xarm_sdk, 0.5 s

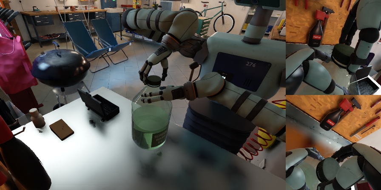R 392 -216 298, 0 0 -100, 87 -50 0, 57, tips 12 5 104, 18 75 105, 3 74 105. L 392 -214 243, -15 -88 -45, -98 17 0, 81, tips 14 7 104, 20 -85 106, 5 -94 103. Camera 785 24 544, -67 -49 -56, -61 79 4
right.set_servo_cartesian([392.0, -215.8, 297.6, 179.9, 0.1, 60.1])
right.set_gripper_position(602)
right.move_thumb(12.2, 4.6, 104.3)
right.move_index(17.8, 74.9, 105.2)
right.move_middle(2.7, 73.6, 105.1)
left.set_servo_cartesian([392.3, -214.0, 243.4, -179.7, -63.3, -100.2])
left.set_gripper_position(850)
left.move_thumb(14.4, 7.4, 104.3)
left.move_index(19.7, -85.3, 105.6)
left.move_middle(5.2, -94.0, 102.9)

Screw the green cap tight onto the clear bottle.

right.set_servo_cartesian([393.6, -216.6, 297.6, 180.0, 0.1, 77.3])
right.set_gripper_position(638)
right.move_thumb(12.4, 2.4, 104.3)
right.move_index(17.8, 75.9, 105.2)
right.move_middle(3.9, 75.8, 105.1)
left.set_servo_cartesian([392.3, -214.6, 239.5, -180.1, -63.1, -99.9])
left.set_gripper_position(734)
left.move_thumb(11.4, -33.6, 104.3)
left.move_index(16.7, -56.3, 107.6)
left.move_middle(4.4, -80.3, 104.8)
